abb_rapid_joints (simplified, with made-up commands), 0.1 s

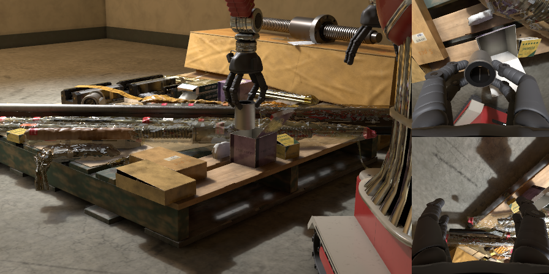R joints 100 14 -82 92 70 -93 -13, 582 15 325, 0 0 -100, 0 100 0, 126, tips 18 -74 147, 18 74 147, -18 74 147, -18 -74 147. L joints -52 141 29 84 -70 37 -30, 621 371 193, -1 0 -100, 49 -87 -1, 39, tips 20 26 145, 18 -29 145, -18 -29 146, -18 28 145. Torso joints 39. Camera -1084 509 575, 96 -1 -27, -1 -100 0
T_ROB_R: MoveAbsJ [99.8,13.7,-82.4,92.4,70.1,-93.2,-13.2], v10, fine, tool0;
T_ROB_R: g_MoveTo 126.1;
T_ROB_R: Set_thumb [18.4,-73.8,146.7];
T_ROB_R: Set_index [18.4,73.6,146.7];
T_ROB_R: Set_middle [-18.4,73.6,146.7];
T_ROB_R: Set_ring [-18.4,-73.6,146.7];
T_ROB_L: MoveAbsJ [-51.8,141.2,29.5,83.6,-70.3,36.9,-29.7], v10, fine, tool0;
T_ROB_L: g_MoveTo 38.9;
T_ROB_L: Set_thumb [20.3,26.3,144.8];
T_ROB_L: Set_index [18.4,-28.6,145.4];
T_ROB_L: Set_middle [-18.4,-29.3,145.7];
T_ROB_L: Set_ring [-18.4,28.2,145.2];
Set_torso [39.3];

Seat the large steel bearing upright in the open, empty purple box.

T_ROB_R: MoveAbsJ [99.6,13.6,-82.5,92.2,70.1,-93.1,-13.3], v20, fine, tool0;
T_ROB_L: MoveAbsJ [-55.8,144.4,34.8,76.5,-68.1,40.7,-31.8], v300, fine, tool0;
T_ROB_L: g_MoveTo 24.0;
T_ROB_L: Set_thumb [17.9,-18.8,116.6];
T_ROB_L: Set_index [18.4,32.5,98.6];
T_ROB_L: Set_middle [-18.4,32.6,97.5];
T_ROB_L: Set_ring [-18.4,-32.4,98.7];
Set_torso [40.7];
